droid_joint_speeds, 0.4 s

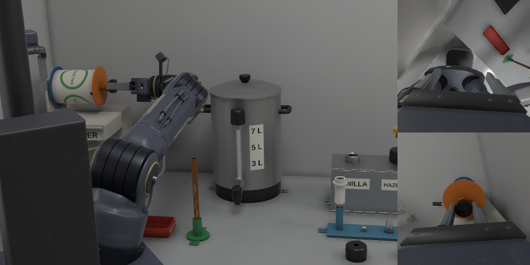R joints 41 64 31 30 46 77 -85, 709 -394 314, 62 79 0, 76 -60 -25, 39. L joints -55 22 2 78 -12 96 57, 305 -51 434, 0 0 -100, 0 -100 0, 110. Torso joints 524. Base. Camera -1088 158 732, 87 -40 -29, -43 -90 -5

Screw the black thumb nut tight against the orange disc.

[-0.04, -0.01, -0.16, -0.02, 0.16, 0.03, 2.08, 0.70, 0.00, 0.00, 0.00, 0.00, 0.00, 0.00, 0.00, 0.00, 0.000, 0.000, 0.000, 0.000]
